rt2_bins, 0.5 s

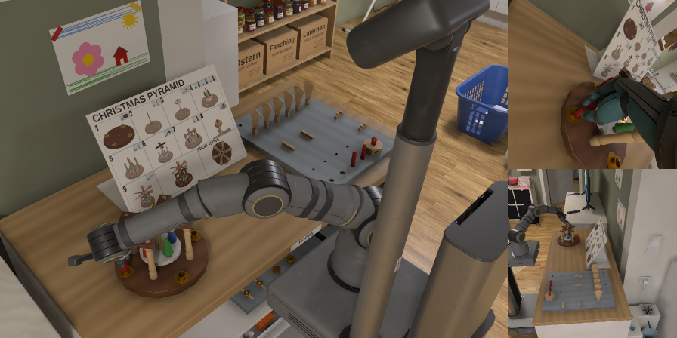R 449 378 75, 5 -3 -100, 76 -65 6, 5, tips 13 31 105, 20 49 105, 6 49 105. Base. Camera -307 704 971, 56 -54 -63, -69 -72 1

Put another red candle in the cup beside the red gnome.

0 128 128 128 128 128 128 227 126 119 131 129 135 130 128 132 129 128 128 128
